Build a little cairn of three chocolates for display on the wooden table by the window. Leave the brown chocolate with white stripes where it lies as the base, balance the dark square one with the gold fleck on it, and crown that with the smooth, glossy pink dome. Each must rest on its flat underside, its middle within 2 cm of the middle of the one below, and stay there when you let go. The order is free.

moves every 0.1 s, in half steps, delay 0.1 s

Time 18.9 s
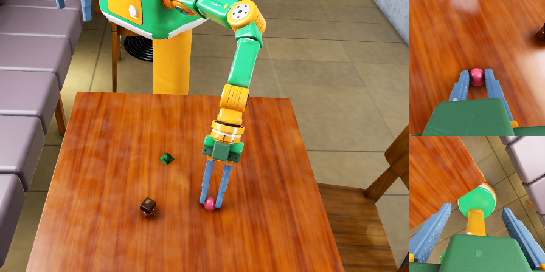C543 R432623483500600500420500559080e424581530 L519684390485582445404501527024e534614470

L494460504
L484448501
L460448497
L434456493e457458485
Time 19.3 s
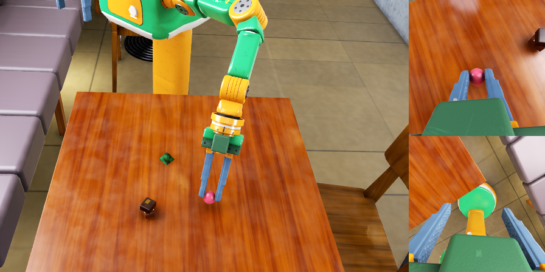C543 R432623483500600500420500559080e424581530 L517677390485582445404501527024e535610471

L419472490
L413488489
L411500489500502500500
L413504489
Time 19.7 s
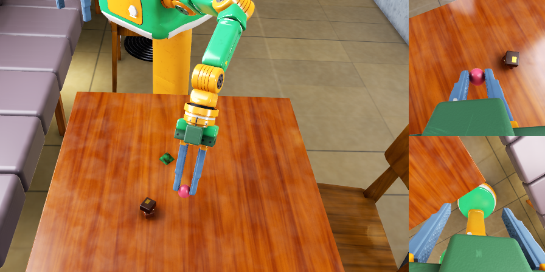C543 R432623483500600500420500559080e424581530 L502670387486582445404502526024e524603466

L427506490
L444506494
L468504499500500502500
hold
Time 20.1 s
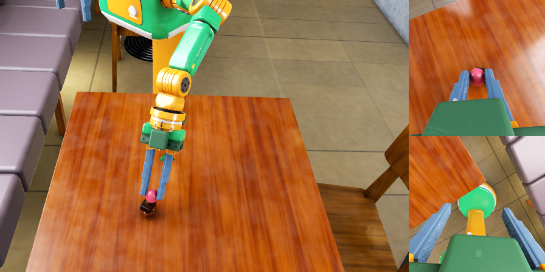C543 R432623483500600500420500559080e424581530 L486672384486582445404502527024e511604462

hold
hold
hold
hold
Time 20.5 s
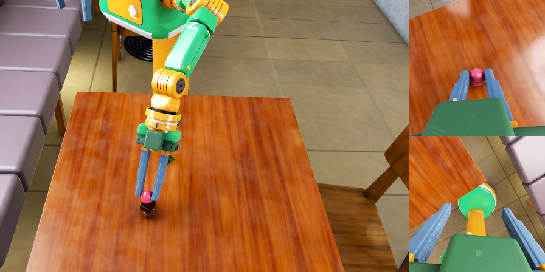C543 R432623483500600500420500559080e424581530 L485672384486582445404501527024e511604462

L502504500
L502510498
L502514500
L502512502
L500508504
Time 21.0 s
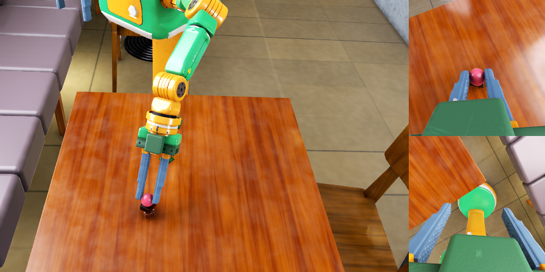C543 R432623483500600500420500559080e424581530 L485674383486582445404501527024e510606461

L500504504
L500502504
hold
hold
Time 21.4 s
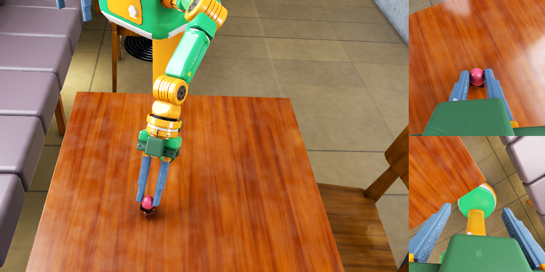C543 R432623483500600500420500559080e424581530 L485675383486582445404501527024e510607461

hold
L500498504500500500525
hold
hold
hold
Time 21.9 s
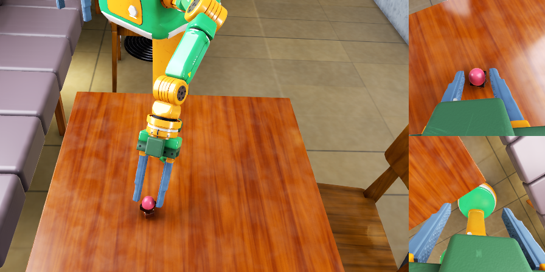C543 R432623483500600500420500559080e424581530 L485675383486582445404501527049e510607461

L500494504500500500508
L500486504
L500470506500500500507
L499448510
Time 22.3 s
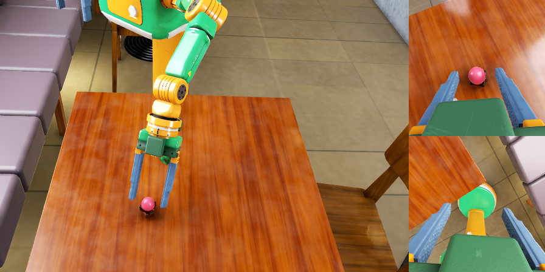C543 R432623483500600500420500559080e424581530 L486674383486582445404501527057e510606461

L502430522498500500508
L509420543
L514426557500500500508e535440543
L516442557e531450543
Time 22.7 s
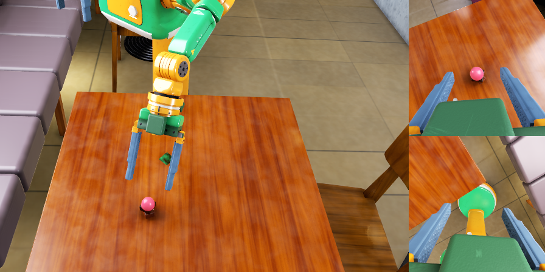C543 R432623483500600501420500559080e424581530 L486661387485582444404501527072e515597466

L511466543
L504488520
hold
hold
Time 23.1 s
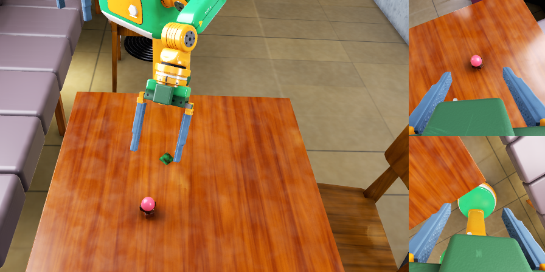C543 R432623483500600500420500559080e424581530 L489653395485582445404501527080e520590472

L500498504
hold
hold
hold
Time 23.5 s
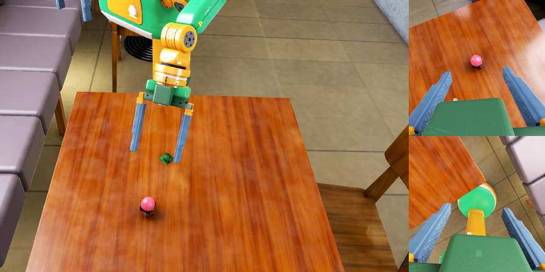C543 R432623483500600500420500559080e424581530 L489653395485582445404501527080e520590472

hold
hold
hold
hold
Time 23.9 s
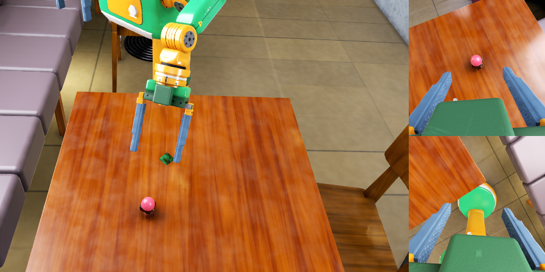C543 R432623483500600500420500559080e424581530 L489653395486582445404501527080e520590472

hold
hold
hold
hold
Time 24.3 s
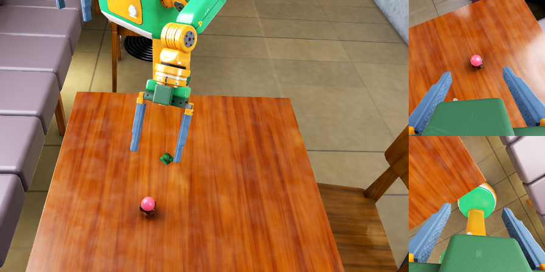C543 R432623483500600500420500559080e424581530 L489653395486582445404501527080e520590472

done
